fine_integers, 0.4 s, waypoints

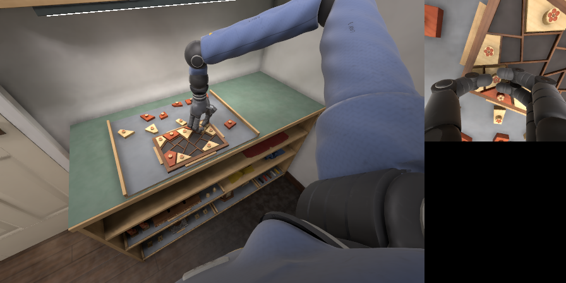R 699 -322 867, 1 0 -100, -39 92 0, 6, tips 0 -17 158, 15 12 160, -15 12 160. Base. Camera 124 -47 1433, 59 -35 -73, -51 -86 0
69869,-32221,86739,-6197,30670,2,626,0,-1669,15850,1517,1183,15987,-1517,1230,15994,0,0,0

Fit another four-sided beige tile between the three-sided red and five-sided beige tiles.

69839,-32184,86510,-6219,30685,56,574,0,-1770,15896,1517,1235,15988,-1517,1278,15991,-2,1,3
